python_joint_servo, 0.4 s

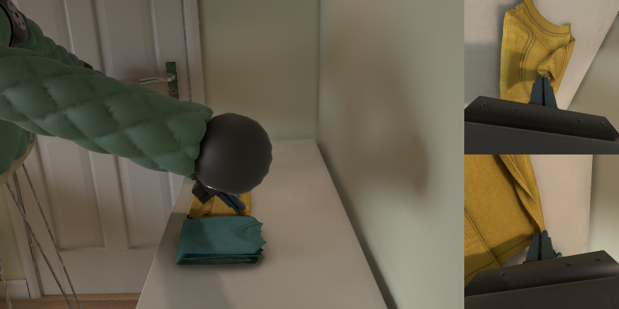R joints 72 19 -110 113 26 -92 27, 644 68 788, 63 -13 -76, 75 -14 65, 3. L joints 18 68 -50 127 21 -53 145, 623 341 794, 63 -12 -76, 75 -15 64, 2. Torso joints 725. Base. Camera 493 -974 1314, 13 93 -34, 99 -15 -5
right.servo_j([1.258, 0.325, -1.917, 1.972, 0.460, -1.603, 0.467])
right.gripper.move(0.003)
left.servo_j([0.319, 1.186, -0.877, 2.211, 0.375, -0.925, 2.539])
left.gripper.move(0.002)
torso.move(0.725)
base.move(0.000, 0.000, 0.000)

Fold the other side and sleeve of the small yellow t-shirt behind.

right.servo_j([1.256, 0.328, -1.917, 1.974, 0.453, -1.599, 0.471])
right.gripper.move(0.018)
left.servo_j([0.318, 1.188, -0.876, 2.211, 0.377, -0.924, 2.539])
left.gripper.move(0.017)
